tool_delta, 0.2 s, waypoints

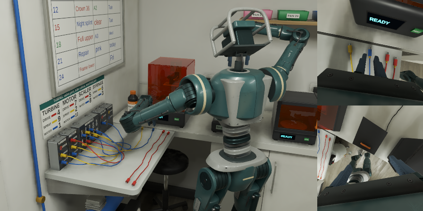R 461 345 1759, 0 100 0, 91 0 42, 110. L -28 717 1738, 16 86 48, 95 0 -31, 22. Base. Camera 773, 1 33 95, 100 -2 0

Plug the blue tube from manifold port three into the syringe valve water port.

R500500500 L502500513505500493500 B500500500
